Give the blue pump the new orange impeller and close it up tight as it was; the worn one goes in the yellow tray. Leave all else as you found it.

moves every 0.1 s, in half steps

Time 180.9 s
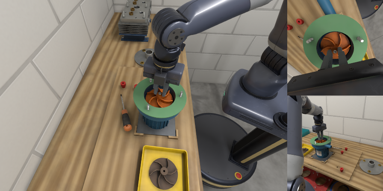C552 R514604328499600500597500477018e590513352

R501500502503378500500
R503500500501380502500
R503500500500378500500
R501498502502380499500
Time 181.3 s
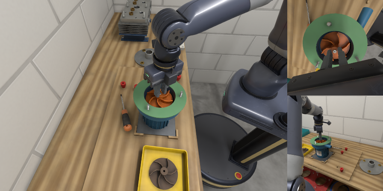C552 R514604328500600500579500562018e589513352

R501498502501396502481
R503498500500480500500
R504498502500570500500
R503500503498614501500
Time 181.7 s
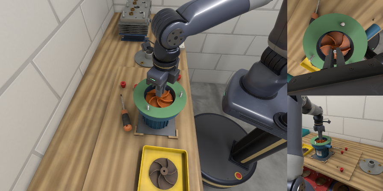C552 R514604328500600500566500575009e589513352

R503500503498620501500
R503500503499622498500
R503500503499622498500
R503500503498624501500
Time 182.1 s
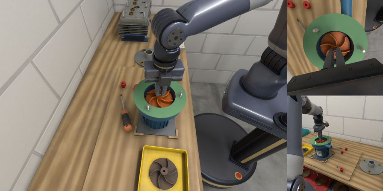C552 R514604328500600500600500497009e589513352

R503500503500624500500
R503500503499620498500
R504500502497618500500
R505500503497620500500
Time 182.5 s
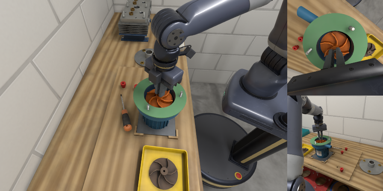C552 R514604328499600500560501420009e589513352

R505500503499622498500
R505500503499622498500
R504500502499622498500
R504500502497620500500
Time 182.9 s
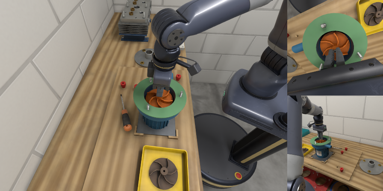C552 R514604328499600500474500404009e589513352

R504500502497620500500
R504500502497622500500
R504500502497622500500
R504500502497622500500
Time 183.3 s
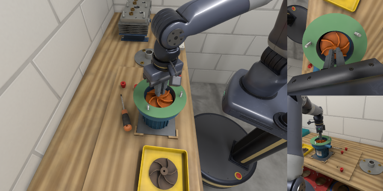C552 R514604329499600500408499460009e589513352

R503500500497620500500
R503500500500620500500
R503500500500618500500
R503500500498622501500
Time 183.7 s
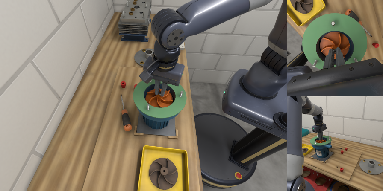C552 R514604329500600501412499547009e589513351

R503500500498614501500
R503500500498570501500
hold
R501500502500504500500
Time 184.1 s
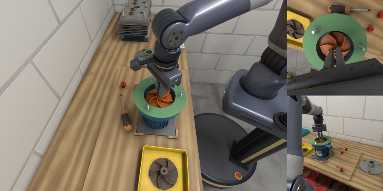C552 R514604329499600500448499585009e590513352

hold
hold
R501500502500450500510
R501500502500400500509
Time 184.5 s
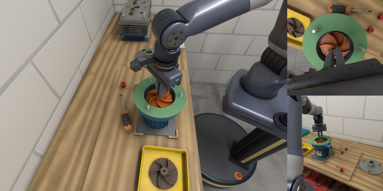C552 R514604329499600500437499578010e589513352

R503500500500380500500
R503498500500380500500
R501496502500380500500
R501496502503380500500
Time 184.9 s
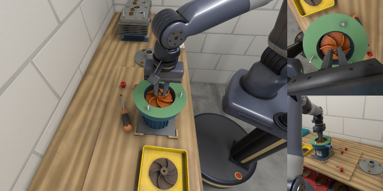C552 R514604328500600500400500500018e589513352

R501498502503378500500
R503498500500380500500
R501498502500382500500
R501498502501380502500
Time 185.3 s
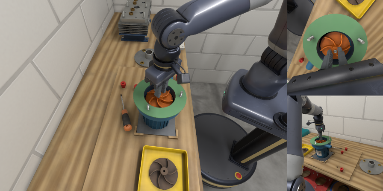C552 R514604328500600500437500422018e590513352

R501498502503380500500
R503498500502380499500
R503500500502378499500
R501500502500380500500
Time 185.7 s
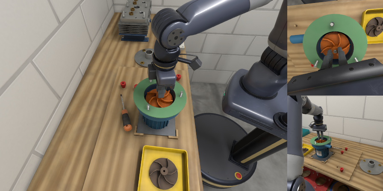C552 R514604328500600500511500401018e589513352

R501498502500380500500
R501498502501382502500
R501498502503378500500
R503498500503378500500
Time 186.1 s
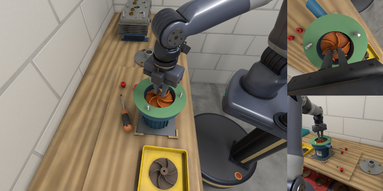C552 R514604328500600500590500456018e589513352

R503500500500378500500
R503500503500380500500
R503500503501380502500
R501500502501378502500
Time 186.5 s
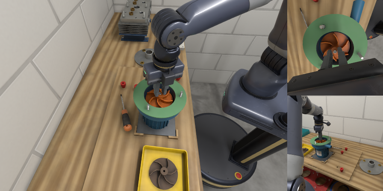C552 R514604329500600500595500533018e589513352

R503500500503380500500
R501500502503396500482
R501498502500478500500
R501498502497568500500
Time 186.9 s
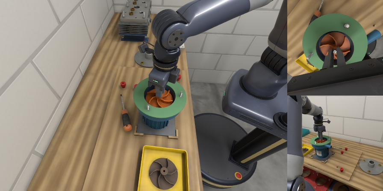C552 R514604328499600500546500589012e589513352

R503498503498612501500
R503498503500620500500
R503498503499620498500
R503498503497622500500
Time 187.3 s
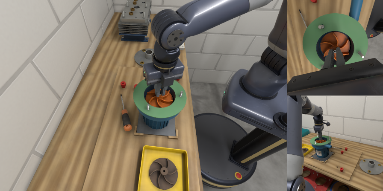C552 R514604328500600500598500518009e589513352

R503498503498620501500
R503498503500620500500
R503498503500620500500
R504498502499620498500
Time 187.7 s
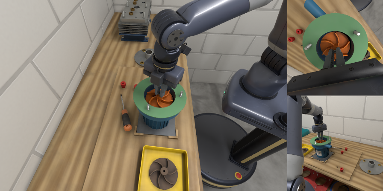C552 R514605328499600500575501434009e589513352

R504498502497620500500
R504498502497622500500
R504498502499622498500
R504498502499622498500
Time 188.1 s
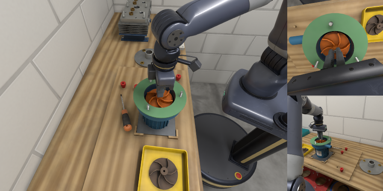C552 R514605328499600500497500400009e589513352

R504498502497622500500
R504498502497622500500
R504498502498620501500
R504498502498622501500
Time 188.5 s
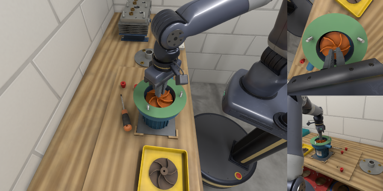C552 R514605329499600500419500441009e589513352

R504498502497620500500
R503498500497620500500
R503500500499622498500
R503500500500622500500
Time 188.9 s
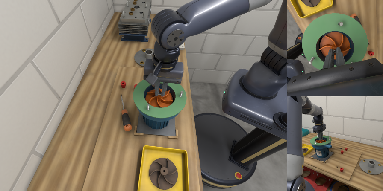C552 R514605329499600500401499515009e589513352

R503500500498620501500
R503500500498610501500
R503498500498570501500
R503498500499526498500
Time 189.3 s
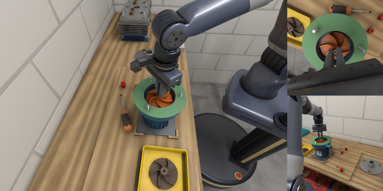C552 R514605328499600500447499585009e589513352

hold
hold
R501498502500450500510
R501498502500400500509
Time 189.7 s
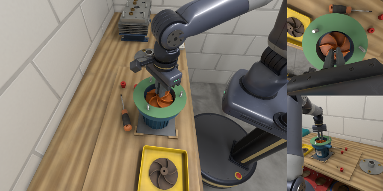C552 R514605328500600500445500583009e589514351

R503498500500382500500
R503498500500378500500
R501498502501378502500
R501496502501380502500
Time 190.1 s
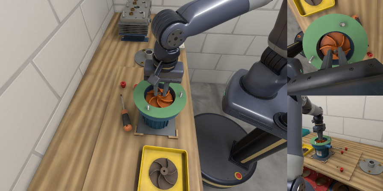C552 R514605328499600500400499499018e589513352

R501496502500382500500
R501498502502382499500
R503500503503378500500
R503498500501380502500
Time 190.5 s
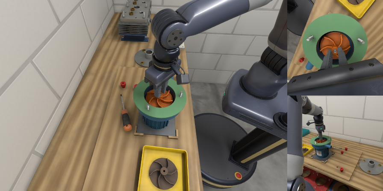C552 R514604328500600500429500429018e589513352

R503498500500380500500
R501498502502382499500
R501498502502378499500
R501498502500380500500
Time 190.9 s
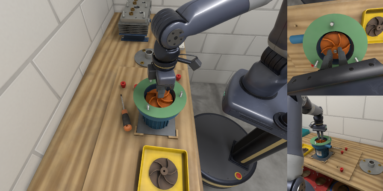C552 R514604328500600500522500402018e589513352

R503500500501378502500
R504498502501380502500
R503498500502382499500
R501498502502380499500
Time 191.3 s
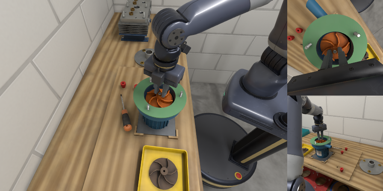C552 R514604328500600500590500456018e589513352

R501500502501378502500
R501500502501378502500
R501500502500378500500
R501500502500382500500
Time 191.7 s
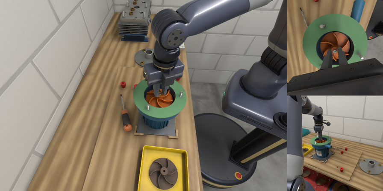C552 R514604328500600500590500544018e589513352

R503498503501382502500
R503498500501396502482
R503498500500476500500
R501498502500568500500
